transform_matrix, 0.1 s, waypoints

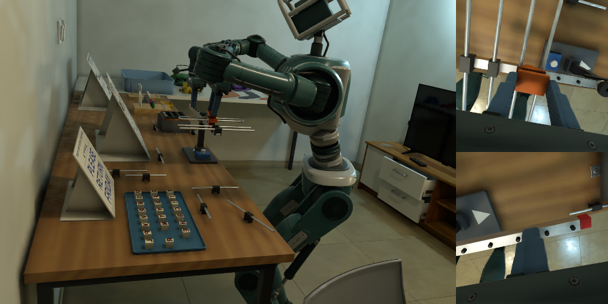R 468 -268 176, 0 -1 -100, 36 -93 1, 0. L 354 26 223, 14 -4 -99, 35 -93 9, 39. Base. Camera 215 1417 509, 5 -95 -30, -99 -8 11
right matrix: 0.934 0.357 0.000 0.468 0.357 -0.934 -0.015 -0.268 -0.005 0.014 -1.000 0.176; gripper: 0.000
left matrix: 0.925 0.352 0.142 0.354 0.360 -0.932 -0.037 0.026 0.119 0.085 -0.989 0.223; gripper: 0.039
base: 0.000 0.000 0.000

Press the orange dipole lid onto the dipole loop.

right matrix: 0.934 0.358 -0.001 0.467 0.358 -0.934 -0.015 -0.268 -0.006 0.013 -1.000 0.174
left matrix: 0.925 0.352 0.141 0.355 0.361 -0.932 -0.038 0.027 0.118 0.086 -0.989 0.217; gripper: 0.000
